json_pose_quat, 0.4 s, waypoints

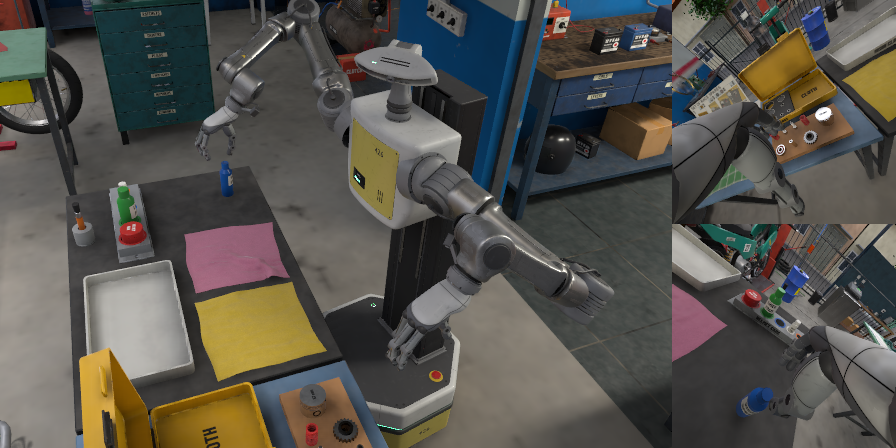R 402 -422 155, 1 0 -100, 98 -18 2, 51, tips 13 17 134, 25 85 136, 7 85 135, -11 84 132. L 380 556 246, 0 0 -100, -100 0 0, 104, tips 9 10 133, 25 -112 135, 6 -113 135, -11 -113 131. Base. Camera 930 1114 1108, -42 -67 -61, -86 51 3
{"right": {"position": [0.402, -0.422, 0.155], "rotation": [0.006, 0.768, 0.640, 0.004], "gripper": 0.051, "thumb": [0.013, 0.017, 0.134], "index": [0.025, 0.085, 0.136], "middle": [0.007, 0.085, 0.135], "ring": [-0.011, 0.084, 0.132]}, "left": {"position": [0.380, 0.556, 0.246], "rotation": [0.001, 0.707, -0.707, 0.000], "gripper": 0.104, "thumb": [0.009, 0.010, 0.133], "index": [0.025, -0.112, 0.135], "middle": [0.006, -0.113, 0.135], "ring": [-0.011, -0.113, 0.131]}, "base": [0.000, 0.000, 0.000]}

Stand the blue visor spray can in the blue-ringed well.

{"right": {"position": [0.386, -0.417, 0.157], "rotation": [0.001, 0.768, 0.641, 0.002], "gripper": 0.052, "ring": [-0.011, 0.085, 0.132]}, "left": {"position": [0.382, 0.555, 0.246]}, "base": [-0.001, 0.000, 0.000]}
